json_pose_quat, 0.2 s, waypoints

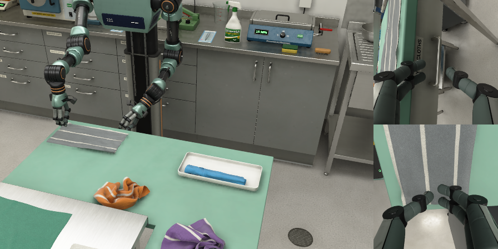R 647 -86 916, 5 4 -100, 100 1 5, 6, tips 0 -12 145, 12 11 147, -12 11 147. L 484 129 814, 70 -42 -57, -63 0 -78, 32, tips 0 25 145, 12 -24 147, -12 -24 147. Base. Camera 1935 838 1884, -81 -22 -55, -27 96 1
{"right": {"position": [0.647, -0.086, 0.916], "rotation": [0.005, 0.704, 0.710, 0.031], "gripper": 0.006, "thumb": [0.000, -0.012, 0.145], "index": [0.012, 0.011, 0.147], "middle": [-0.012, 0.011, 0.147]}, "left": {"position": [0.484, 0.129, 0.814], "rotation": [0.159, -0.557, 0.689, -0.435], "gripper": 0.032, "thumb": [0.000, 0.025, 0.145], "index": [0.012, -0.024, 0.147], "middle": [-0.012, -0.024, 0.147]}, "base": [0.000, 0.000, 0.000]}

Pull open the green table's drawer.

{"right": {"position": [0.647, -0.086, 0.917], "thumb": [0.000, -0.012, 0.146], "middle": [-0.012, 0.012, 0.147]}, "left": {"position": [0.486, 0.131, 0.809], "rotation": [0.169, -0.547, 0.688, -0.446]}}
